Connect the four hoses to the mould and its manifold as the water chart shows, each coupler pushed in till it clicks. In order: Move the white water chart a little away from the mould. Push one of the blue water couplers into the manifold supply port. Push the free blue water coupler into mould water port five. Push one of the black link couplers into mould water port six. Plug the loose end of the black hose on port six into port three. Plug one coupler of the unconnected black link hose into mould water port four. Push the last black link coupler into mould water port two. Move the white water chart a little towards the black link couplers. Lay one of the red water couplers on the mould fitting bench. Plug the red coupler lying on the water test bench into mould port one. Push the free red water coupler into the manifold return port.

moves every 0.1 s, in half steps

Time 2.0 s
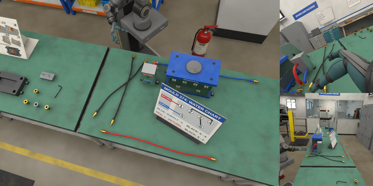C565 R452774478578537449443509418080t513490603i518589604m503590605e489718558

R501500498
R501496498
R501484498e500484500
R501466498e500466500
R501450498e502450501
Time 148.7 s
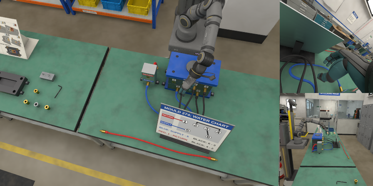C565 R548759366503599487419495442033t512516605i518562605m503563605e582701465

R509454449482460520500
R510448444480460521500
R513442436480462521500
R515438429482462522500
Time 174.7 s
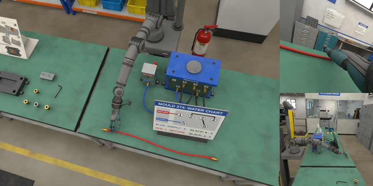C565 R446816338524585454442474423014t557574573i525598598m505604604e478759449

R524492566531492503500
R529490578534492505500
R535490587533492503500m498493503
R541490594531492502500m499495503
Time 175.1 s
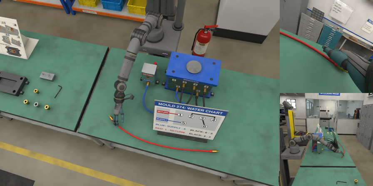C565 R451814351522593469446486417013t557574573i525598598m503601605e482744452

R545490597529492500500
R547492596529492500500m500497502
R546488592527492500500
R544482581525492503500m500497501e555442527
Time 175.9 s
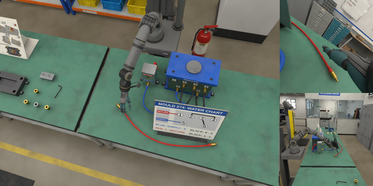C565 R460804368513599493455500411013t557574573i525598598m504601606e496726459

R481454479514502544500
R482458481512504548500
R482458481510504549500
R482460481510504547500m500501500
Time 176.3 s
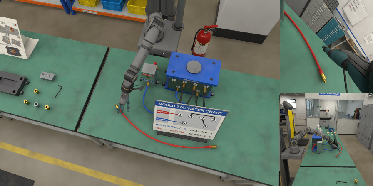C565 R456797365487599501454494411014t557574573i525598598m504603604e507729455

R487472486507502533500
R492484491504502520500
hold
hold
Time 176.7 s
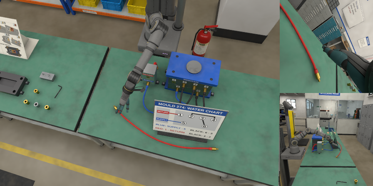C565 R454794364475597503454491412014t557574573i525598598m504604604e512732454

hold
hold
hold
hold
R497502503
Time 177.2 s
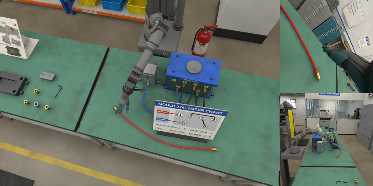C565 R454794364475597503454491412014t557574573i525598598m504604604e512732453

hold
hold
R498500500
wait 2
Rt502498502i499500501
Rt505482512i498498503m500497501
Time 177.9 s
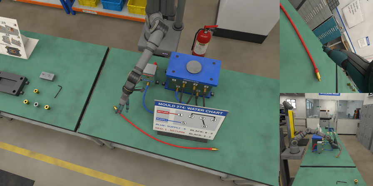C565 R454794364475597503454491412015t558573573i525598598m504604604e512732453

Rt495454527i495495505m500493501
Rt469431530i494492505m499491501
Rt456438520i495493504m499490500
Rt461460507m499492500
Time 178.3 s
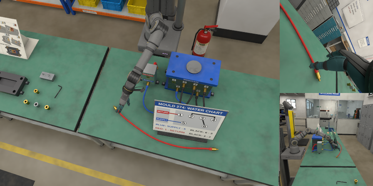C565 R454795364475597503454491412068t537511606i519591603m504594606e512732453

Rt478478498
Rt490489497
Rt495494498
R493500497500506498500t497508501i500494501m500494500
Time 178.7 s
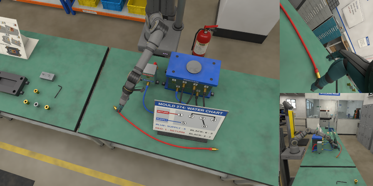C565 R454794364475597503454491412080t514490604i518588605m503590606e512732453

R483500489499520496500t499515501i500489501m500489500
R476500483497532495500t500514501i500490500m500489500
R471500478497538495500t500510500i500494499m500489500
R469500478495540495500t500510500i500493499m500488500
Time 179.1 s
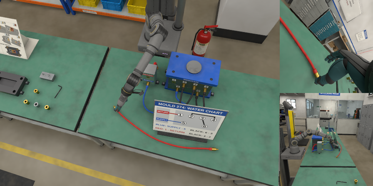C565 R451795362478597506442492419058t513505605i518575606m503577606e511738450

R469502478495542495500t500512500i500490500m500488500
R473502481495536497500t500510500i500489500m500488500
Rt500503500i500490500m500494500
Rt500503500i500494500m500495500
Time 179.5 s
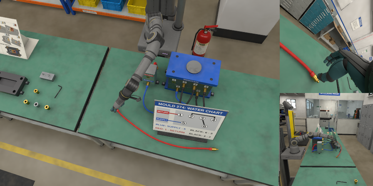C565 R447795358482598508426492433034t513516605i518564606m503563606e506747446

Rt500504499i500497499m500498499
Rt501514497i499492498m500494498
Rt500501500i499500500m500499500
Ri500502501
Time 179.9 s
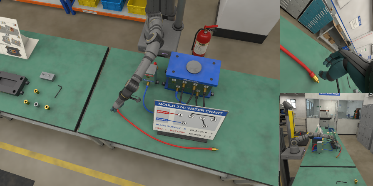C565 R447795358482598508426491434021t513524604i517557605m503559604e506748445

R498500500500500498500e494494501
Rt500497500e485486505
Re479480507
R498498500500500500500e475478509
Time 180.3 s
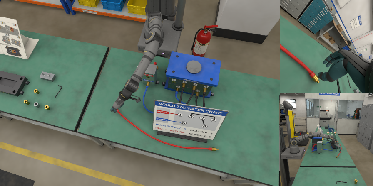C565 R447795358482598508426492434029t513519604i518561606m503560605e504746446

R500498500e473480510
Re472482510
Re473484510
hold
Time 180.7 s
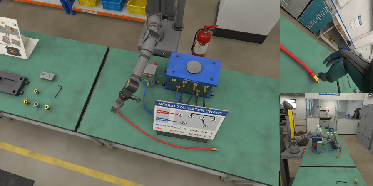C565 R447795358482598508426492434029t513518604i518561606m503560605e500743448

hold
hold
hold
hold
R495528503
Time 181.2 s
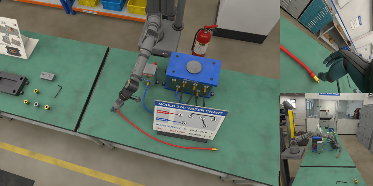C565 R447795358482598508426492434029t513518604i518561606m503560605e499742448

R489558506
R486582509500502500500
R486586509
R487574507
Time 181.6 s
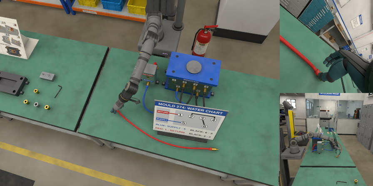C565 R445806359482598508425492434029t513518604i518561606m503560605e499745447

R489556506
R493534504
hold
hold
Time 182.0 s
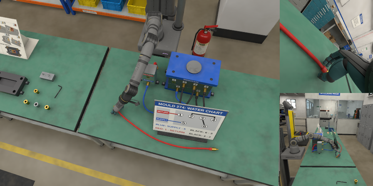C565 R444813360482598508425491434029t513518604i518561606m503560605e499748446

Rt500502501i500495500m500497500
Rt500504501i500493500m500495500
Rt500505500i500493500m500495500
Rt500506500i500493500m500495500
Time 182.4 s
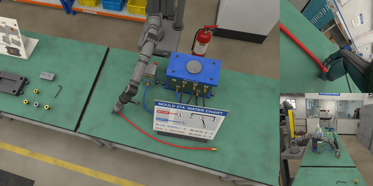C565 R444813360482598508425492434023t512520605i518555606m503556605e499748446

Rt501507500i500493500m500495500
Rt501506500i500493500m500495500
Rt501507499i500492499m500494499
Rt501503499i500497499m500494500
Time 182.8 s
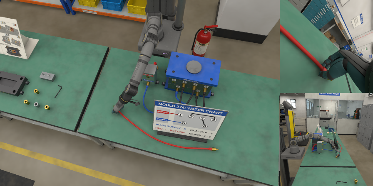C565 R444813360482598508425492434013t512523605i518548606m503551606e499748446

Rt502509498i500494498m500499499
Rt502518495i499488496m500496498
Rt504527490i498483492m500494496
Rt504528489i498482492m500493497
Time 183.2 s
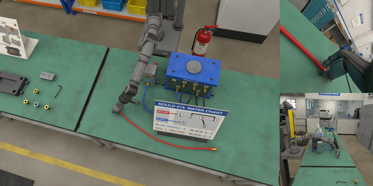C565 R444813360482598508425492434009t511525605i519545606m503549605e499748446

Rm501493497
Ri496485493
Ri497483492
Rt505527489m500492497
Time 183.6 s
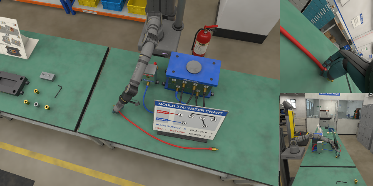C565 R444813360482598508425492434009t510526605i517546606m504549605e499748446

hold
hold
hold
R498500500
hold
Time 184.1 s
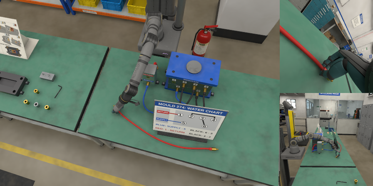C565 R444813360482598508425492434008t511526605i519545606m503549605e499748446

hold
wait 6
Rt503520493i498490495m500496497
Rt502506498i500502499m500503499
Rt502498500i500511500m500507500
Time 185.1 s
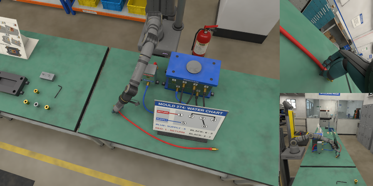C565 R444813360482598508425492434010t511526605i518547606m503550605e499748446

Rt502496500m500507501
Ri499508499m500505501
Rt501495500i499503499m500502500
R500500500t501496500i500501500
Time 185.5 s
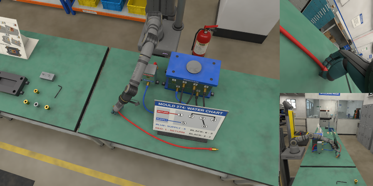C565 R444813360482598508425492434020t512524604i518557605m503557605e499748446

Rm500499500
R498502502i500499500
R497504503i500499500
Rt501498501
R497504503
Rt500500501i500497500m500496500
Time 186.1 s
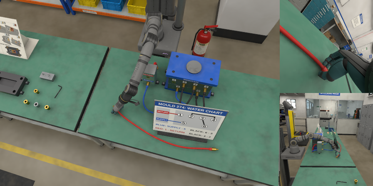C565 R444813360482598508425492434021t514522604i518556605m503556605e499748446

Rt499504500i500495500m500495500
Rt499504500m500495500
Rt499505500i500495500m500494500
Rt499500500i500495500m500499500
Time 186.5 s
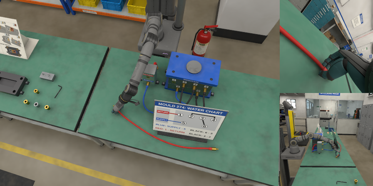C565 R444813360483598508425492434014t513524605i518551605m503551606e499748446

Rt500499500i500495500
Ri500495500
Rt500506499i500497499m500496499
Rt501515495i499492496m500493497
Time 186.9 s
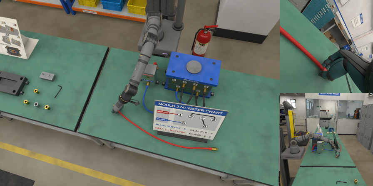C565 R444813360482598508425492434012t513524605i518547606m503551606e499748446

Rt502524491i499486493m500491496
Rt502525490i499485493m501491496
hold
Rt502524491i496487494
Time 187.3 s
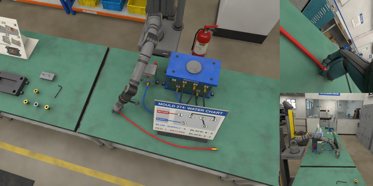C565 R443813361482598508425492434008t514526604i522545605m504549605e499748446

hold
hold
Ri499485493m500490496
hold
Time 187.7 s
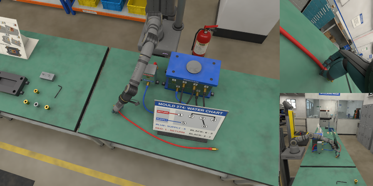C565 R444813360482598508425492434009t512526604i517547605m504549605e499748446

Rt503524490
R491488506
R477462515498498500500
R453448537498496500500
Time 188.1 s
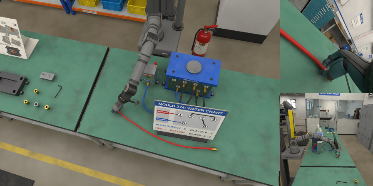C565 R442811361482598508425492434008t514526604i520546605m504549606e498746446

R425450561500492500500
R404464578500492500500
R393474584500490500500
R392478587500490500500
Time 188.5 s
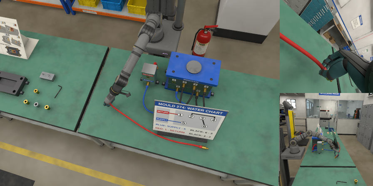C565 R429805372482598506428491431008t514526604i520546605m504549606e493735452

R392478589500490500500
R393480592500490500500
R396482596500490500500
R401484601500496500500
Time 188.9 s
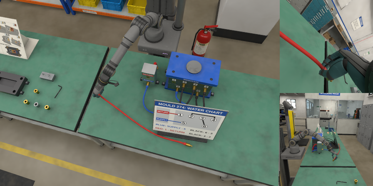C565 R411802387481598505432491427008t514526604i520546605m504549606e482729461

R406488606500506500500
R413490611500514500500
R420494615500520500500
R425496618500520500500
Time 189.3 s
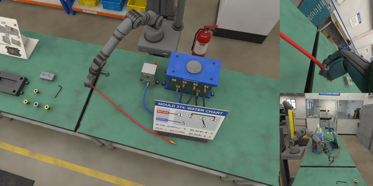C565 R396800404482598506429491430008t514526604i520546605m504549606e475725470

R426498620502522500500
R430500623502522500500
R435502624502522500500
R446504628500522500500
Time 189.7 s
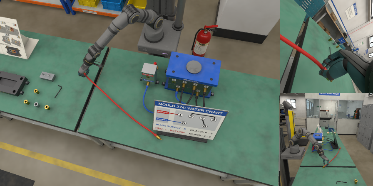C565 R385800425483598509421491440008t514526604i520546605m504549606e472722477

R457506634500522500500t502525490
R472508635500524500500
R487510638500524500500
R497512638500524500500
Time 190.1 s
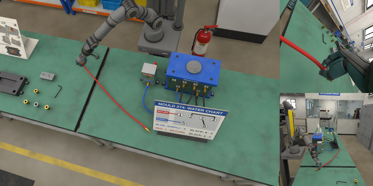C565 R379801447484598510414491450008t514526604i520546605m504549606e471719484

R504514640502524500500
R505518638502524500500
R507524638502526500500
R506528622500522500500
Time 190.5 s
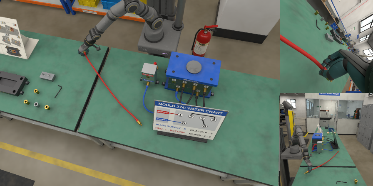C565 R379804470485598513408491463008t513526604i520546605m504549606e472715491

R506530597500516500500
R504532569500512500500
R502536549
R500532531502506498500
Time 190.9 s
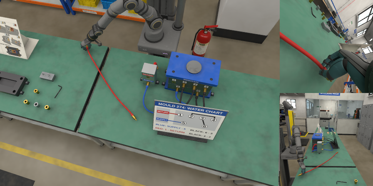C565 R380809484486598514405491471008t513526604i520546605m504549606e470715495

hold
hold
R500500500500500500500
hold
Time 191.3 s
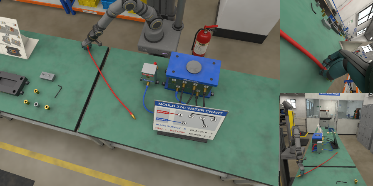C565 R380812486487598514404492472008t513526604i520546605m504549606e469716495

hold
hold
hold
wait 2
R500498498
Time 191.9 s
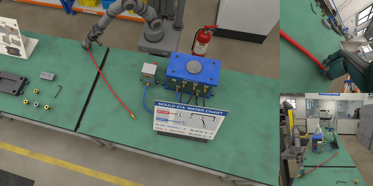C565 R380812486487598514404492472008t513526604i520546605m504549606e469716495

hold
hold
hold
R502500498
Rt502522492i497488495m500492496
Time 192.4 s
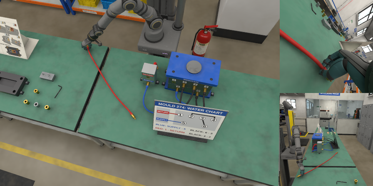C565 R380812486487598514404492472008t513526604i520546605m504549606e469716495

Rt500511497i498496498m500498498
Rt499500500i498506500m499505499
Rt500496500i499509500m500506499
Ri499509500m500506500
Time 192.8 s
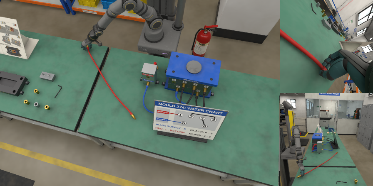C565 R380812486487598514404492472016t513525604i518553605m504554605e469716495

Rt500496500i499506500m500504500
Rt500498500i499502500m500501500
hold
hold
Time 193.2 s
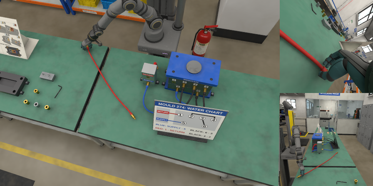C565 R380812486487598514404492472022t513522604i517557605m504557605e469716495

R503472495t500496500i500504500m500504500
R508444490
R514422481499498496500
R522418469500494490500
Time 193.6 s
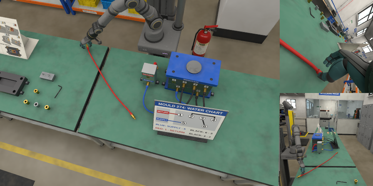C565 R382803484488598514405492471029t513519604i517561605m504560605e473713496

R537432443499492484500
R554448417498490480500
R568466396496490482500
R574478388495490485500
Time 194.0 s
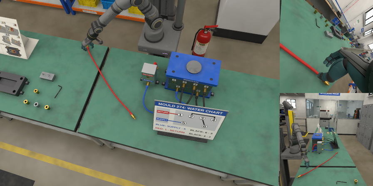C565 R391795471497599512406501466030t513518604i517561605m504561605e480709496

R576486386496492489500
R578492385494492491500
R578496385494492493500
R578498385494492493500
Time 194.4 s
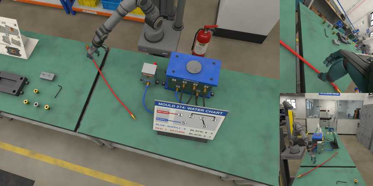C565 R404794452501600509408504462030t513518604i517561605m504561605e486708493

R578498385493492495500
R578500385493492497500
R577500383493492497500
R577502383493494497500
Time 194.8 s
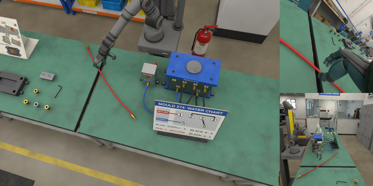C565 R416794433503600506410505457030t513518604i517561605m504561605e490708488

R575504384491494498500
R576504386492494500500
R576504386492492500500
R578504385492492502500
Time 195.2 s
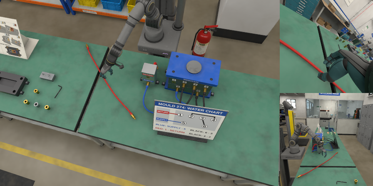C565 R429794414503600501411503454030t513518604i517561605m504561605e493710482

R576506386490492502500e511518457
R575506384490490502500e513522454
R573506384488490501500
R575508384488490501500
